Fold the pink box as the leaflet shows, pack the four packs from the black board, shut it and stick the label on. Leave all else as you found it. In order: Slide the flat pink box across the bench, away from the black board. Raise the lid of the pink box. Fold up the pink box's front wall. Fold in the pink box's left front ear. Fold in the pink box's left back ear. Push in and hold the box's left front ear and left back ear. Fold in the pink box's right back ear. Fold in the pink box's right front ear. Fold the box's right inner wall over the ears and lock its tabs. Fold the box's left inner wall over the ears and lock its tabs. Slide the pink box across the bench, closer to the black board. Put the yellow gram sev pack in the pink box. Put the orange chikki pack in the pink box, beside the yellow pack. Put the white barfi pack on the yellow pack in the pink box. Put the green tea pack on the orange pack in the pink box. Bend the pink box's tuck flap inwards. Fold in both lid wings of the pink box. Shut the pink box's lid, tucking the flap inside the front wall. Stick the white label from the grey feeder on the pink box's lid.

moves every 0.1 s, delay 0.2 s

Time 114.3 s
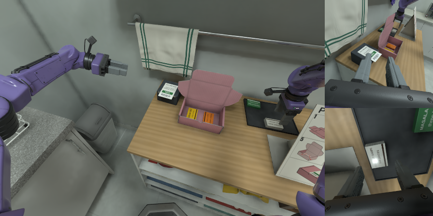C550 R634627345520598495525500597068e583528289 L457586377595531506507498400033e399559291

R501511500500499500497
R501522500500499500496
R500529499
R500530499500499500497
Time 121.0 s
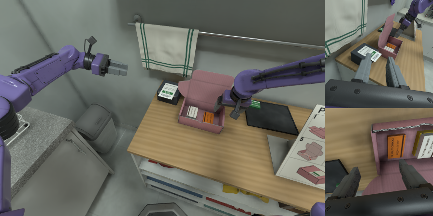C550 R569620348505597525403499523084e578511272 L457586377595531506507498400033e399559291

R585506513500508499500
R574505521503511498500
R562504532505512497500
R548505549506509497500
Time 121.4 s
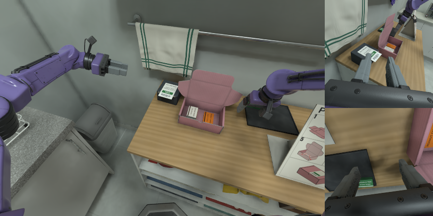C550 R599621348505597523403499523084e595517269 L457586377595531506507498400033e399559291

R538508563e507540540
R531512569504503498500e505548545
R527515564
R519512545
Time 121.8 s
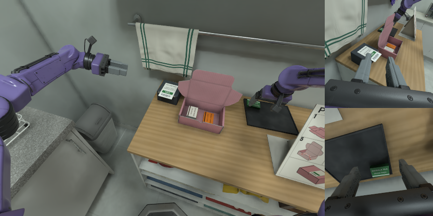C550 R616623361509596527406500533084e599526276 L457586378595531506507498400033e399559291

R511507525
hold
hold
hold
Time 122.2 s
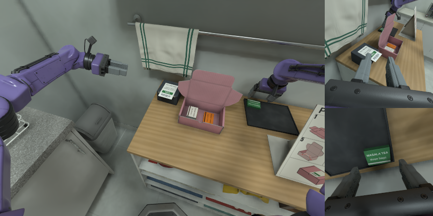C550 R623627377510595528406500534084e599539287 L457586377595531506507498400033e399559290

hold
R500500501
R500501501500500500497
R500510501500500500496
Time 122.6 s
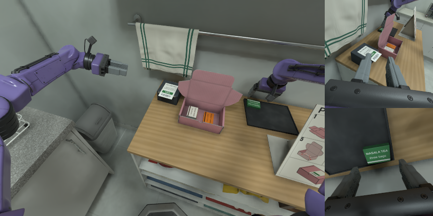C550 R623627378511595529406500534084e599540288 L457586377595531506507498400033e399559291

R500521501500501500497
R501529501
R501530501500501500497
R501527501
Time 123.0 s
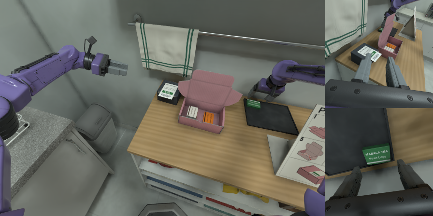C550 R623628378511595529406500534078e599541289 L457586378595531506507498400033e399559291

R500522500501500500497
R500516500
R500509499500500500497
R500504500
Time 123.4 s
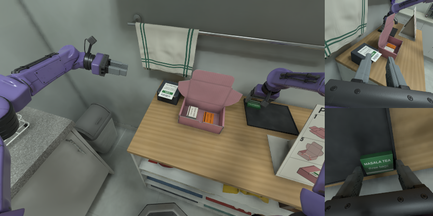C550 R623638378511595529406500535072e599545291 L457586377595531506507498400033e399559291

R500501500500500500497
hold
R500500500500500500497
hold
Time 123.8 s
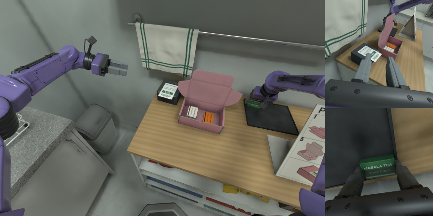C550 R623641378511595529406500535066e599547292 L457586377595531506507498400033e399559291

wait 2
R500485499
R499470497
R495457488
R489455476
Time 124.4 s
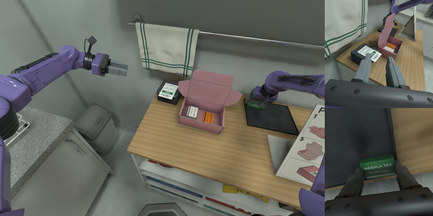C550 R623640378511595529406500535065e599546292 L457586377595531506507498400033e399559291

R483461457499499500500e504452461
R477470442498498501500e503449453
R471481434496496501500e501454452
R465489435494494502500e496460457
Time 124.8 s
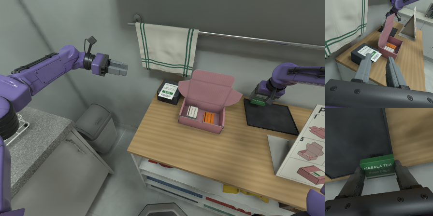C550 R621627373511595529406500535065e599535285 L457586377595531506507498400033e399559291

R455494448494492502500e491470469
R444496463494490502500
R432497476496490501500
R423497483499492500500
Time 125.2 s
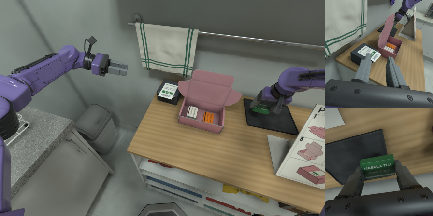C550 R611622354508596526405500530065e599521271 L457586378595531506507498400033e399559291

R417497489501496500500
R415498495503501500500
R415502506504505500500e438486519
R419507516503507499500e435496526
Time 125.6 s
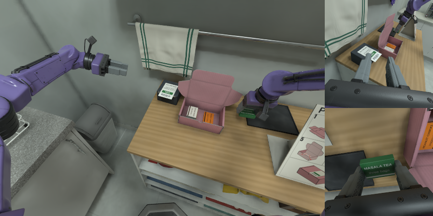C550 R589621347506597525402500521065e588514269 L457586377595531506507498400033e399559291

R429516522503507500500
R442524521502506500500
R461532516
R477537509501503501500
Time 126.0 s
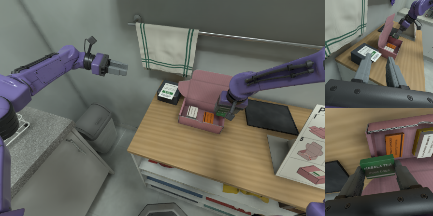C550 R564622350509596528404501527065e569511276 L457586378595531506507498400033e399559291

R490536504
R497532502
R500521500
R500512500500499500513
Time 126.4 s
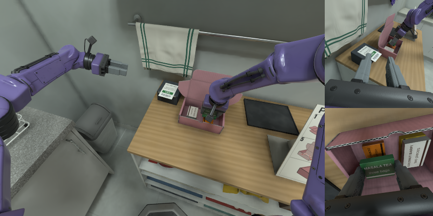C550 R554632354509595528405500531065e558516284 L457586377595531506507498400033e399559291

hold
hold
hold
hold
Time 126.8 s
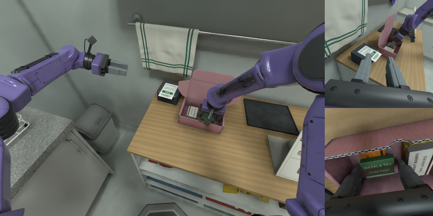C550 R554638354509595528405500531078e556519287 L457586377595531506507498400033e399559291

hold
R498480499
R494461496499501500482
R484446491496501501500
R472444483492501503471
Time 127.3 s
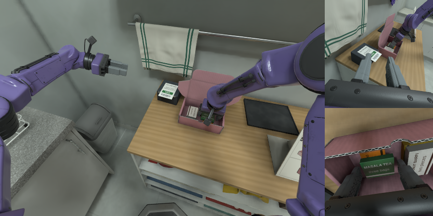C550 R554638354509596528405500531078e556519287 L457586377595531506507498400033e399559291

R457447474488500504500e513481473
R449452470485500505500e509485478
R458466475487500504500
hold
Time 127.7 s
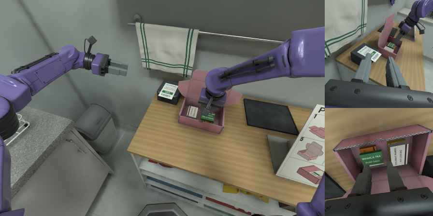C550 R545619349507598521405500531034e559511278 L457586378595531506507498400033e399559291

hold
R497499498
hold
hold
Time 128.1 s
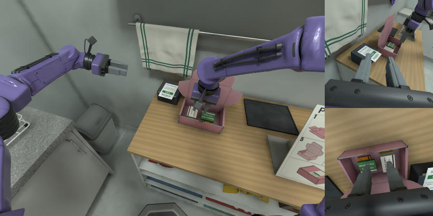C550 R537612344504599512405500532034e561509274 L457586378595531506507498400033e399559291

B500500496
B500500485
B500500467
R503500500 L503500500 B500500449
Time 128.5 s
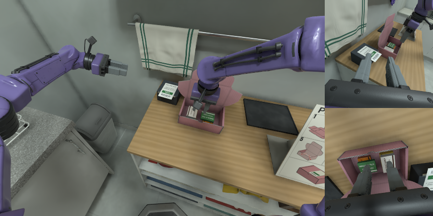C550 R536613343504599511405500532034e561509274 L457586377595531506507498400033e399559291

L505500501 B500500436
B500500428
R502500499 B500500425
B500500428
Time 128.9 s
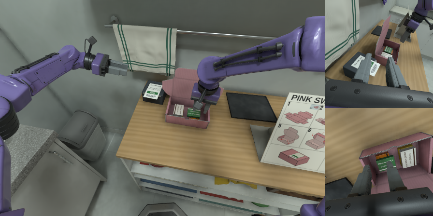C550 R537613343504599511405500532034e559509275 L457586378595531506507498400033e397559288

B500500436
B500500447
R499499500 B500500462
L498500499 B500500480
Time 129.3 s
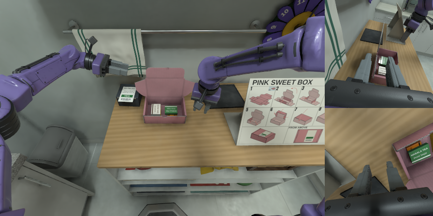C550 R537613343504599511405500532034e560509275 L457586378595531506507498400033e398559289

R498499500
R497500500 L496500499
R497500500
hold
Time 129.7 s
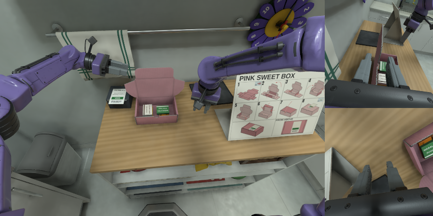C550 R537612343504599511405500532034e560509274 L457586378595531506507498400033e399559291

hold
hold
hold
hold
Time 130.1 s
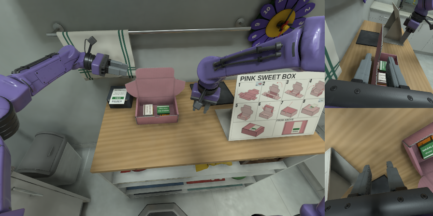C550 R536613343504599511405500532034e560509274 L457586377595531506507498400033e399559291

Re505501501
Re521505506
Re538511510
Re551518514
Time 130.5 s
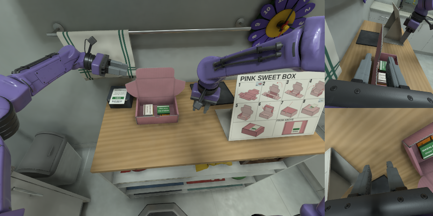C550 R537612343504599511405500532034e561509274 L457586378595531506507498400033e399559291

Re556525516
Re557532517
R500500500e555538518
Re551543517
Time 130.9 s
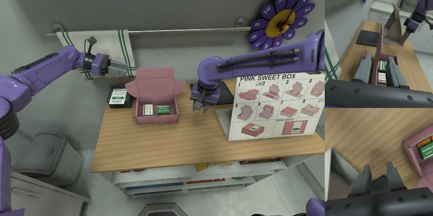C550 R536613343504599511405500531034e574513278 L457586378595531506507498400033e399559291

Re547547517
Re542551516
Re537553515
R501500501e531554514
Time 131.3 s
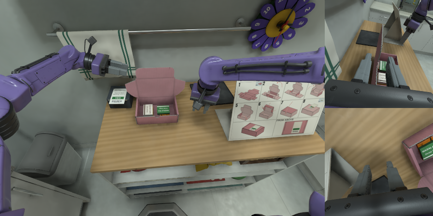C550 R536613343504599511405500531034e590525283 L457586378595531506507498400033e399559291

Re525554513
Re520553511
Re513542508
hold
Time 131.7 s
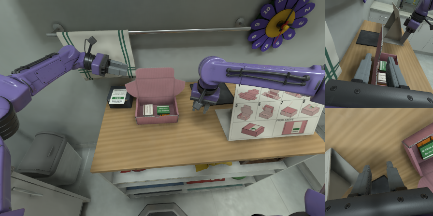C550 R536613343504599511405500531034e600542288 L457586378595531506507498400033e399559291

hold
R500499500
hold
hold
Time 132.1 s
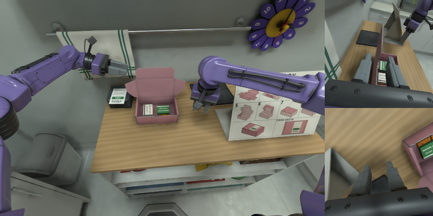C550 R536612343504599511405500532034e604552290 L457586377595531506507498400033e399559291

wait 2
Le496509499
Le494514499
Le493519499
Le494519499
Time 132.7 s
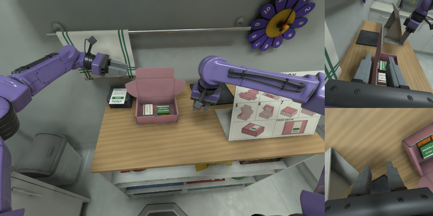C550 R536612343504599511405500532034e604552290 L457586377595531506507498400033e399559291

Le496519500
hold
Le498510499
hold
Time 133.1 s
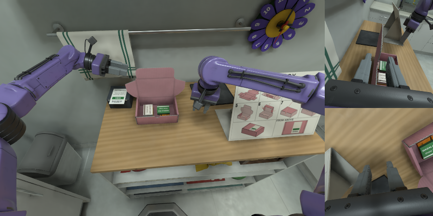C550 R536613343504599511405500532034e604552290 L457586377595531506507498400033e397565291

hold
hold
hold
hold
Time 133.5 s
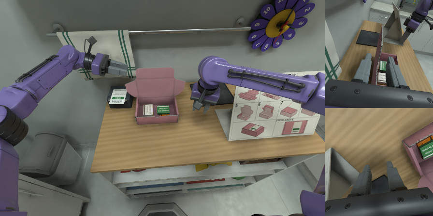C550 R536612343504599512405500532034e604552290 L457586378595531506507498400033e397568290

R496495508502486502500
R492489516505472503500
R489484523507459505500e504514501
R488482525508454505500e503516502
R487482526508453505500e501517504
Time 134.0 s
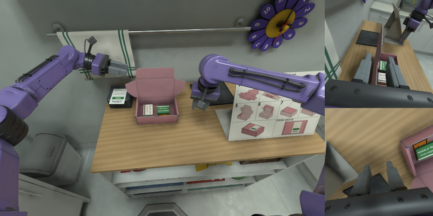C550 R536611345501599513402498522034e604553290 L457586378595531506507498400033e397568290

R487482526508453505500e498513505
R486482525508453505500e497514506
R486482524508452506500
R487482524508452506500
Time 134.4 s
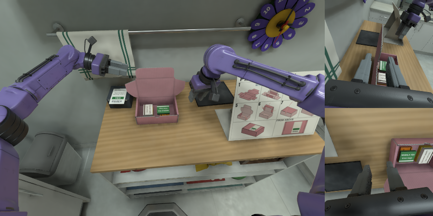C550 R532606353488598519404493472034e604557291 L457586378595531506507498400033e397568290

R488483526509452506500
R490485529509453506500e482514516
R491489533509453506500
R494493538508453505500
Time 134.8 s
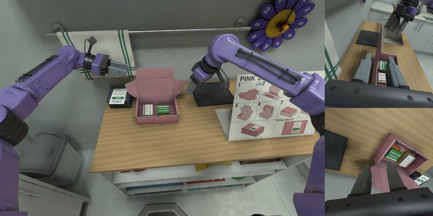C550 R527600362471594515436492424034e602561294 L457586378595531506507498400033e397568291

R496498541508454505500
R498503539508458505500
R499508534507465504500
R499508523505476503500
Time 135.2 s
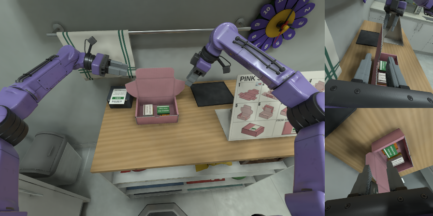C550 R525597373460591505481497402034e593565301 L457586378595531506507498400033e397568290

hold
hold
hold
hold
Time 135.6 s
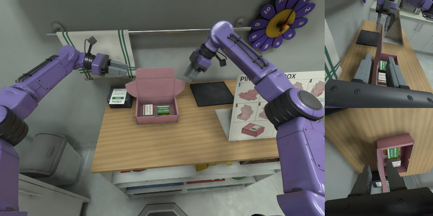C550 R525600381456590498507501400034e581566306 L457586377595531506507498400033e397568290

hold
R496510499e501508500 L511504500501500500500
R492520499e501514499 L521508499
R488529498 L531511499502500500500
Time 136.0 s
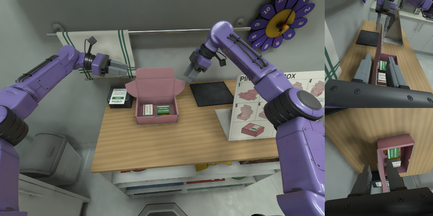C550 R525600381456590498507502400034e581567306 L457586378595531506507498400033e397568290

R488530499501500500500 L535512499502499500500
R491523499 L536512499503499500500
L534512499
L524509498
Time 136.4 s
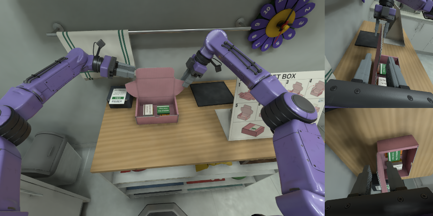C550 R521608380456590499507502400034e580570306 L466589377595530507507500400033e398569291

L514505499501500500500
hold
R500500500500500500466
hold
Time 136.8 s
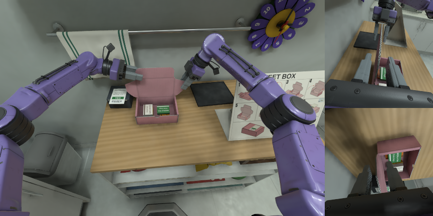C550 R520610380456590499507503400034e581572306 L473592377595530508508502400033e399569292

hold
hold
hold
L500500500500500500467
hold
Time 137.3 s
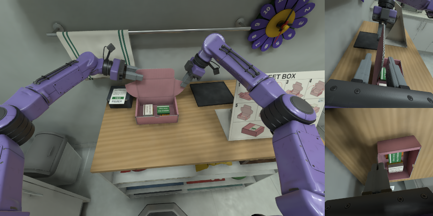C550 R520610380456590499507503400002e581572306 L474592377595530508508502400033e399569292

hold
hold
hold
hold
